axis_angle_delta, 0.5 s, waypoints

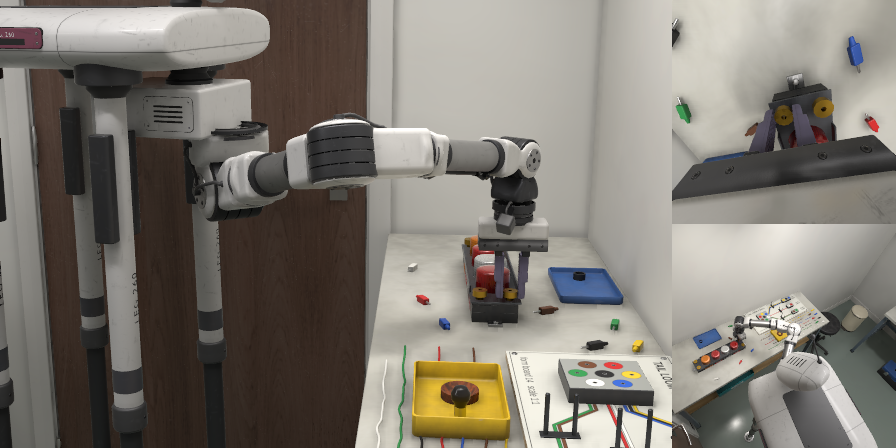R 708 85 912, 0 -1 -100, -97 -22 0, 24. Base. Camera 906 -1405 1389, -31 92 -24, 95 32 0

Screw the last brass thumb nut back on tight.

position: 0.0 0.0 0.1; rotation: -0.02 0.00 -1.00 14.0; gripper: 3.9
base: 0.0 0.0 0.0
